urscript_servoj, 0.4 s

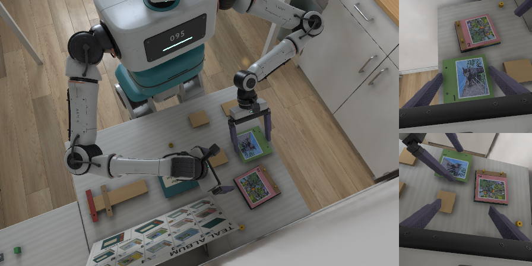R joints 53 33 -56 98 -103 75 -32, 482 -35 72, 7 54 -84, 99 -11 1, 128. L joints 68 48 -97 129 -152 74 82, 446 140 30, 56 -10 -82, -17 -98 0, 124. Torso joints 339. Base. Camera 681 -284 1024, -34 25 -90, 54 84 3
servoj([0.9191, 0.5732, -0.9847, 1.7095, -1.7971, 1.3124, -0.5563]) # right
rq_move(0) # right
servoj([1.1796, 0.8367, -1.7012, 2.2583, -2.6546, 1.2936, 1.4328]) # left
rq_move(8) # left
set_torso([0.339])
set_base([0.000, 0.000, 0.0000])

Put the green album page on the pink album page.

servoj([0.7720, 0.8946, -0.8873, 1.9539, -1.6763, 1.2713, -0.6124]) # right
servoj([1.2850, 0.7061, -1.6415, 2.1426, -2.4981, 1.3461, 1.4165]) # left
rq_move(28) # left
set_base([0.000, 0.000, 0.0006])
